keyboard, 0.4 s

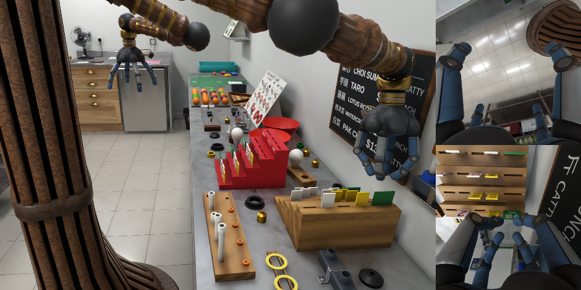R 450 377 720, 2 98 -20, 78 -13 -61, 35, tips 0 -28 179, 27 0 179, 0 27 178, -28 0 179. L -412 324 1501, 0 100 0, 50 0 -87, 195, tips 0 110 179, 110 0 179, 0 -110 179, -110 0 179. Base. Camera 602, 1 39 92, 100 -2 0

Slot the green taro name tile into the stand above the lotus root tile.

R> d5 f7 s5 e1
